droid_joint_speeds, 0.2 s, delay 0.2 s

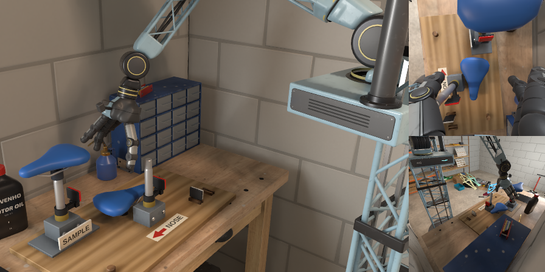R joints -13 61 37 97 -39 23 59, 594 519 243, -2 32 -95, 99 12 1, 144, tips 0 -85 176, 30 117 163, 0 83 178, -30 125 157. Torso joints 863. Camera -490 1113 801, 69 -62 -38, -66 -75 3

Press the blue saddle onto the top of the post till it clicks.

[-0.16, 0.26, -0.20, -0.14, -0.03, -0.20, 0.00, 0.05, 0.000, 0.000, 0.000, 0.000, 0.008, -0.003, 0.000, 0.000, 0.000, 0.000, 0.000, 0.000, 0.000]
